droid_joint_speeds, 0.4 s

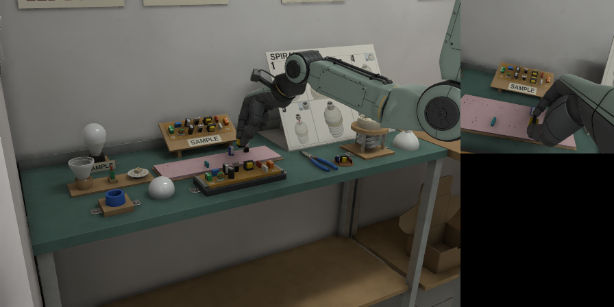R joints 50 -2 102 0 -56 33, 450 -383 84, 38 6 -92, 24 -97 4, 9, tips 19 37 148, 21 75 150, 8 54 76, -13 51 68. Torso joints 757. Base. Camera 482 715 472, 0 -93 -37, -100 0 1

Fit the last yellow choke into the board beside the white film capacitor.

[-0.47, -0.10, 0.12, -0.99, -0.33, 1.46, 1.00, 0.000, 0.000, 0.000, 0.000, 0.000, 0.000, 0.000, 0.000, 0.000, 0.000, 0.000, 0.000, 0.000, 0.000, 0.000, 0.000]
